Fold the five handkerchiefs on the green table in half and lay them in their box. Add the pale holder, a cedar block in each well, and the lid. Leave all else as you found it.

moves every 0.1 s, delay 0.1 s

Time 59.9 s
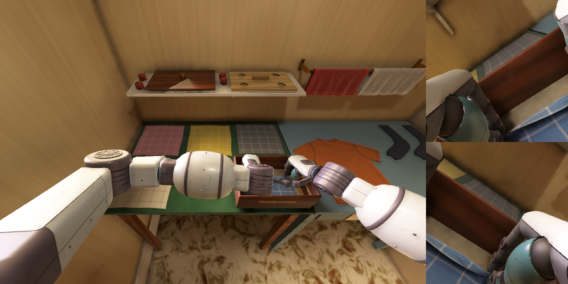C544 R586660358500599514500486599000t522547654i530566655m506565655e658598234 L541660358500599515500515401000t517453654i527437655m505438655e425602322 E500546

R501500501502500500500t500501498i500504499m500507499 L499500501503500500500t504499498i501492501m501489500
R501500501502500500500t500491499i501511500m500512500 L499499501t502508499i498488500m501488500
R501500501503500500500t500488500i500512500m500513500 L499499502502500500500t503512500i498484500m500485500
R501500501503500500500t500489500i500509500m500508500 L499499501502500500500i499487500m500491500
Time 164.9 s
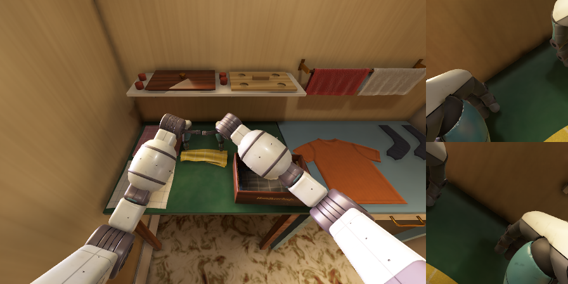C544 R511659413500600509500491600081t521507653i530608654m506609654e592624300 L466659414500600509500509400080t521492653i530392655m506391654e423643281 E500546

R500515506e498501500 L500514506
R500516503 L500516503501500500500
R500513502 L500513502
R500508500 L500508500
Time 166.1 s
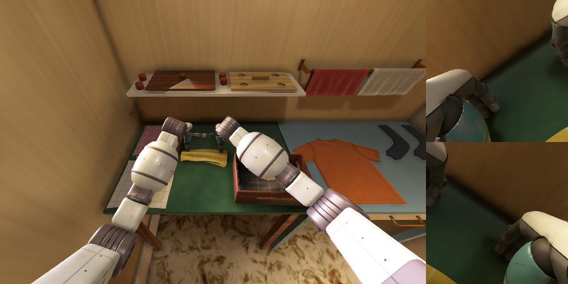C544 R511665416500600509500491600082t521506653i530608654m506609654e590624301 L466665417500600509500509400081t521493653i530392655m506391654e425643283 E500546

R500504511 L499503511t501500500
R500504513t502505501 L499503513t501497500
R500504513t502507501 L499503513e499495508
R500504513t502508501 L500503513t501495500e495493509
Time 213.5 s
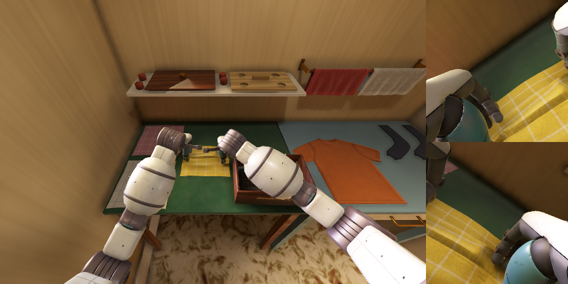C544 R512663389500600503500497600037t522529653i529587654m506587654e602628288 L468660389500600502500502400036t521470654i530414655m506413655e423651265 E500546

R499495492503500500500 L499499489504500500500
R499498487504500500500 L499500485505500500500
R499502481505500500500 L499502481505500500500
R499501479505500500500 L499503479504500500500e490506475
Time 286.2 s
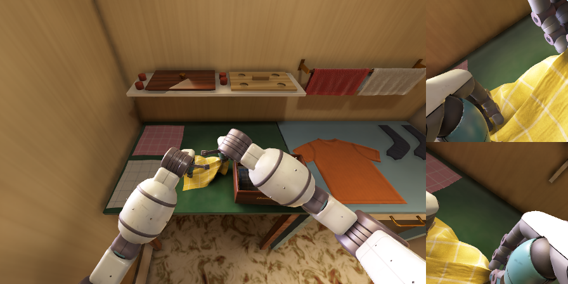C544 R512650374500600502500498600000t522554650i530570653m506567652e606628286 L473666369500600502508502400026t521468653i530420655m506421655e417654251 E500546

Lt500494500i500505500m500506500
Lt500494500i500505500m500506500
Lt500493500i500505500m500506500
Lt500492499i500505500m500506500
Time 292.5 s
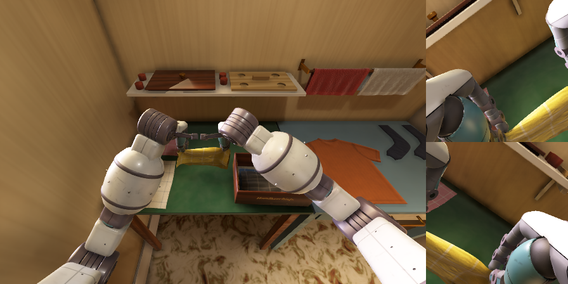C544 R512629373500600504498496600000t522554650i530570653m506567652e606622293 L468629373500600505498505400000t522451653i533437655m506441654e414646271 E500546

hold
hold
hold
hold
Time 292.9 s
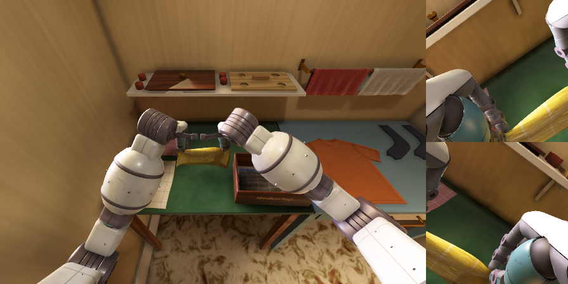C544 R512629373500600504498496600000t522554650i530570653m506567652e606622293 L468629373500600505498505400000t522451653i533437655m506441654e414646271 E500546

hold
hold
hold
hold
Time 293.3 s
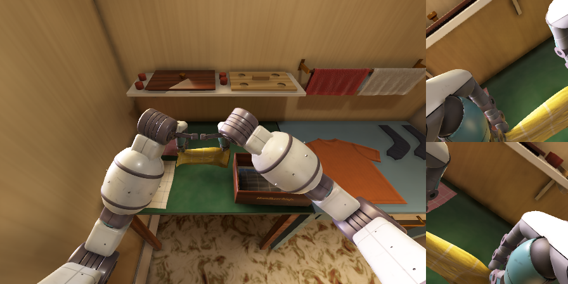C544 R512629373500600504498496600000t522554650i530570653m506567652e606622293 L468629373500600505498505400000t522451653i533437655m506441654e414646271 E500546

hold
hold
hold
hold
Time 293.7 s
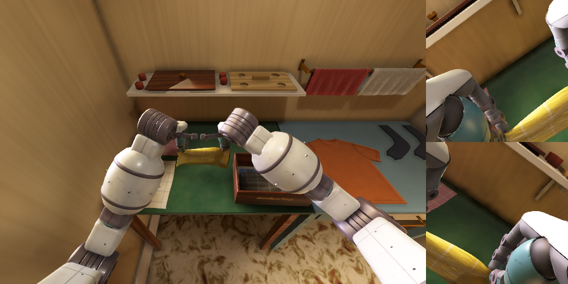C544 R512629373500600504498496600000t522554650i530570653m506567652e606622293 L468629373500600505498505400000t522451653i533437655m506441654e414646271 E500546

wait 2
R501494499501500500500 L500494499
R501486497 L501486497501500500500e497496507
R503478494501500500500 L503478494
R504475491501500500500e504491506 L504475492501500500500
R507473490502501500500e507490505 L507473491501500500500
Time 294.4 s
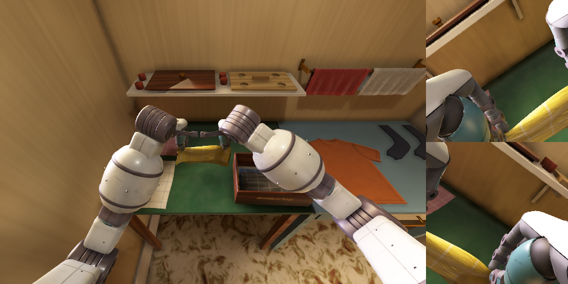C544 R513624372500600506498494600000t522554650i530570653m506567652e606621294 L469624372500600506498506400000t522451653i533437655m506441654e413644273 E500546

R510472490 L510472490502500500500
R513475489501500500500 L513475489
R516477488501500500500 L517477489501501500500
R522480487 L522479489
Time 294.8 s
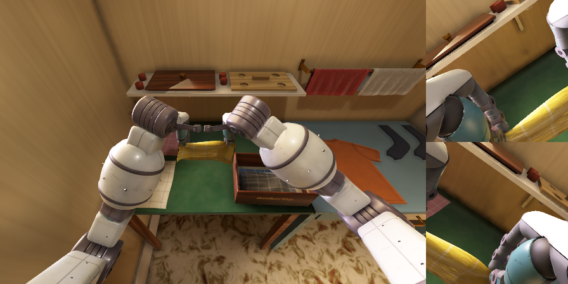C544 R516614368500600508499492600000t522554650i530570653m506567652e609618295 L472614368501600508498508400000t522451653i533437655m506441654e416643278 E500546

R527482488501501500500 L527482488501501501500
R530487488 L530487488
R530492489 L531491489e510493515
R530495490 L530495491500501500500e502490516
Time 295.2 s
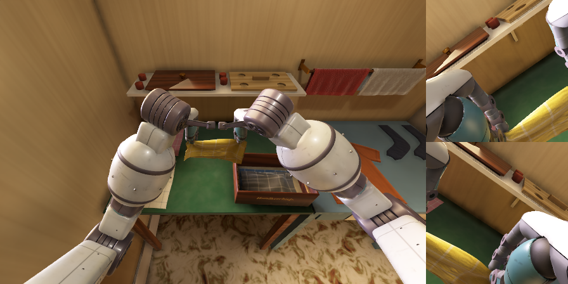C544 R526607363500600510499490600000t522554650i530570653m506567652e617615292 L482606363500600510497510401000t522451653i533437655m506441654e423641284 E500546

R530497491500501500500 L529497492e505492514
R530500491 L530500492e510494512
R532499492 L532499493e506490516
R533499492 L533499493e506489517
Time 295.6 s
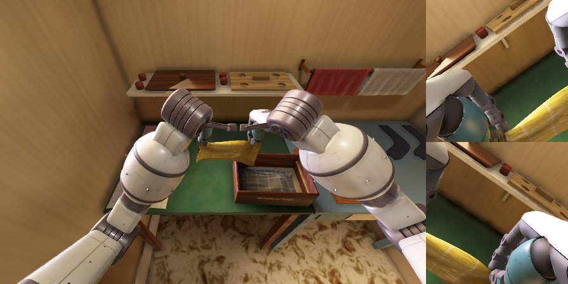C544 R539605359500599510500490599000t522554650i530570653m506567652e628612283 L495605360500599510496510401000t522451653i533437655m506441654e426638290 E500546

R533499493e530485474 L533499493e498482523
R533500493e530484472 L533499493e490473530
R533499492500501500500e529483470 L532499494e486466534
R532500492 L532500493499501499500e491467532
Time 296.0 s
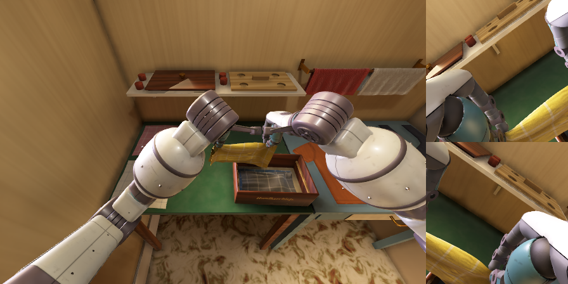C544 R552605356500599510500490599000t522554650i530570653m506567652e640607272 L508604357500599510496510401000t522451653i533437655m506441654e425630300 E500546

R533500492 L532500492e498469529
R534501491 L533500492e504471527
R535501490500501500500 L535500492500501499500e511473524
R536502489 L536500491e516477522
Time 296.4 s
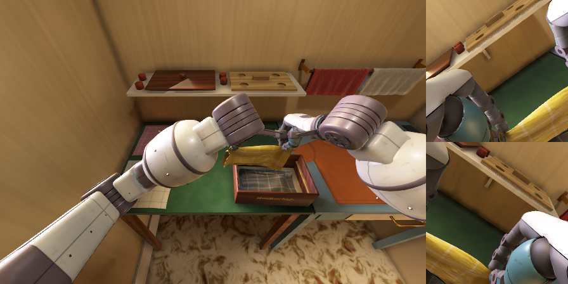C544 R565605352500599510501490599000t522554650i530570653m506567652e651599259 L521605354500600510495510401000t522451653i533437655m506441654e424617312 E500546

R536503489 L536502490e520480519
R533504489 L532504490499501500500e519484515
R527505489500501500500 L526504490e516487511
R518511487 L518510489e506489508
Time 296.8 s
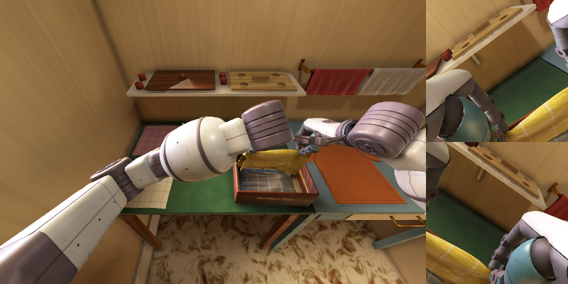C544 R579606348500599510502490599000t522554650i530570653m506567652e662586243 L535606350500600510494510401000t522451653i533437655m506441654e431608320 E500546

R511518487 L511518487e497489507
R506525486 L505526486e489487507
R503530485 L503530485e486485507
R502530486 L502530486e487487506
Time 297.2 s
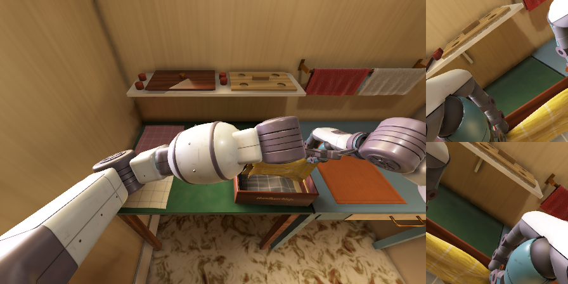C544 R585613343500600510502490599000t522554650i530570653m506567652e667577232 L541612345500600510494510401000t522451653i533437655m506441654e432604323 E500546

R501527487 L500526488e491496501
R500521490 L499521490e494505497
R500515493 L500514492
R500508496 L500508496
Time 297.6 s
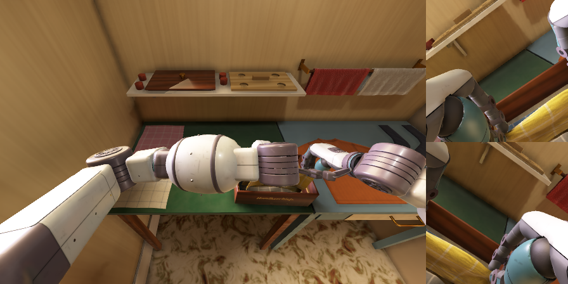C544 R585623338500600510502490599000t522554650i530570653m506567652e667577225 L541623340500600510494510401000t522451653i533437655m506441654e428601324 E500546

hold
hold
hold
hold
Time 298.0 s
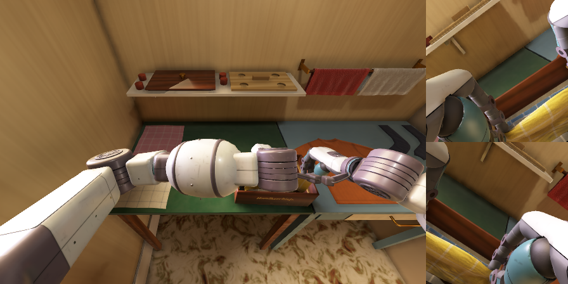C544 R585625337500599510502490599000t522554650i530570653m506567652e667577224 L541625339500600509494509401000t522451653i533437655m506441654e428602323 E500546

hold
hold
hold
hold
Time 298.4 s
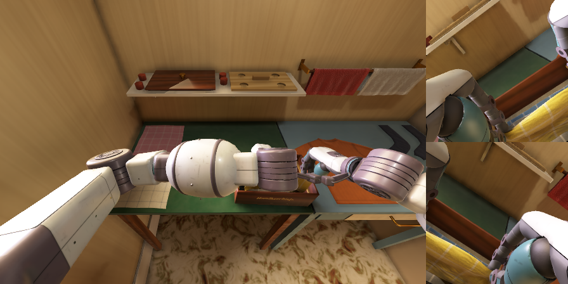C544 R585625337500600510502490599000t522554650i530570653m506567652e667577224 L541625339500600509494509401000t522451653i533437655m506441654e428602323 E500546

R500503500 L500503500
R500506499 L500506499
R500510500 L500510500
R500511501 L500511501
